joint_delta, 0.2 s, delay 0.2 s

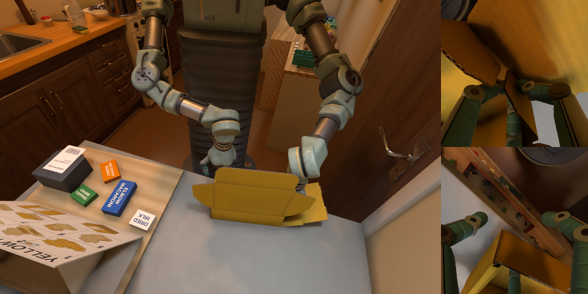R joints 54 1 -84 72 86 -104 9, 449 53 33, 0 -4 -100, -9 100 -4, 83, tips 0 -48 147, 42 24 147, -44 26 147. L joints 54 31 -70 64 -144 89 90, 558 266 27, 2 -2 -100, 7 100 -1, 0, tips 0 9 143, 5 -5 143, -5 -4 142. Torso joints 484. Base. Camera 907 101 649, -69 -8 -72, -14 99 3

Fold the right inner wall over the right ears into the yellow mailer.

R514492496460509500252486t500508499i491495499m509494499 L497489496473505498487512t500484490i479513483m520513483
